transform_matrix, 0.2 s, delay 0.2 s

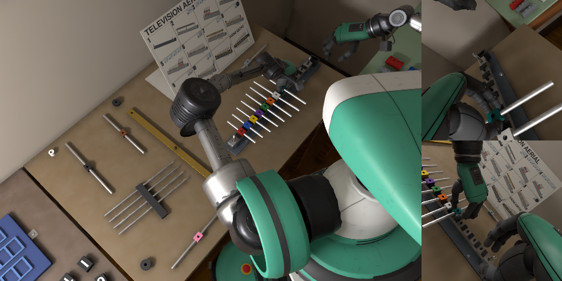R 506 -270 987, 5 7 -100, 62 78 8, 24, tips 15 28 124, 24 67 125, 6 66 125, -10 40 66, -21 39 60. L 524 -116 876, 2 -2 -100, -50 86 -3, 13, tips 15 -33 124, 24 -61 125, 6 -61 125, -10 -43 56, -22 -42 51. Base. Camera -100 360 1835, 46 -16 -87, -33 -95 0
right matrix: -0.782 0.621 0.047 0.506 0.623 0.779 0.067 -0.270 0.005 0.081 -0.997 0.987; gripper: 0.024; thumb: 0.015 0.028 0.124; index: 0.024 0.067 0.125; middle: 0.006 0.066 0.125; ring: -0.010 0.040 0.066; little: -0.021 0.039 0.060
left matrix: -0.865 -0.501 0.023 0.524 -0.501 0.865 -0.020 -0.116 -0.010 -0.028 -1.000 0.876; gripper: 0.013; thumb: 0.015 -0.033 0.124; index: 0.024 -0.061 0.125; middle: 0.006 -0.061 0.125; ring: -0.010 -0.043 0.056; little: -0.022 -0.042 0.051
base: 0.000 0.000 0.000

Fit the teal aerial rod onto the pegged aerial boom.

right matrix: -0.782 0.621 0.047 0.506 0.623 0.779 0.067 -0.270 0.005 0.082 -0.997 0.987; gripper: 0.023; thumb: 0.015 0.029 0.124
left matrix: -0.852 -0.523 0.034 0.524 -0.524 0.852 -0.013 -0.117 -0.022 -0.029 -0.999 0.864; gripper: 0.000; thumb: 0.015 -0.047 0.120; index: 0.023 -0.054 0.123; middle: 0.005 -0.054 0.122; little: -0.021 -0.042 0.051
